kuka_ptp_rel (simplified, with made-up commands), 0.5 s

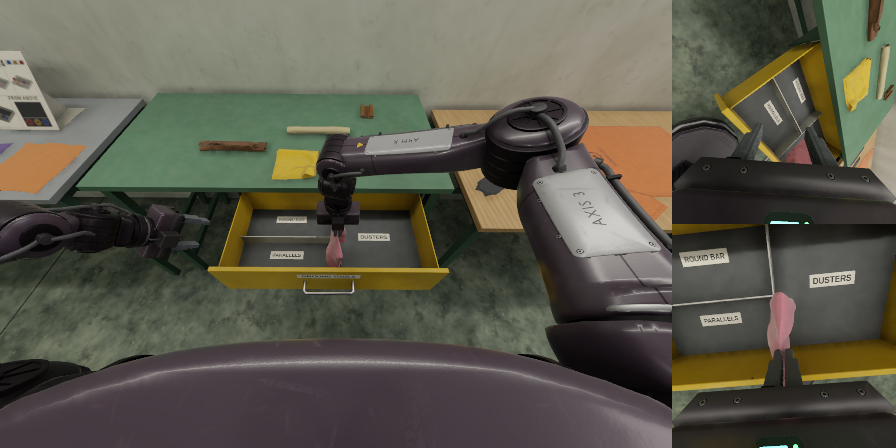R joints 94 8 -114 82 -67 7 -15, 482 -3 917, 0 -1 -100, -1 -100 1, 3. L joints 30 105 -54 121 -29 8 -13, 435 366 988, 47 -34 -82, 66 -48 58, 60. Torso joints 794. Base. Head 0 56. Camera 126 6 1493, 56 0 -83, 0 -100 0

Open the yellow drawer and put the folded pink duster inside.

R: PTP_REL {A1 0.08, A2 0.85, A3 0.00, A4 0.75, A5 0.24, A6 -0.19, A7 -0.13}
R: GRIP(0.0)
L: PTP_REL {A1 0.13, A2 0.00, A3 0.29, A4 0.72, A5 -0.37, A6 -0.70, A7 0.38}
SET_base({forward 0.7, left 59.0, turn_left -0.11})
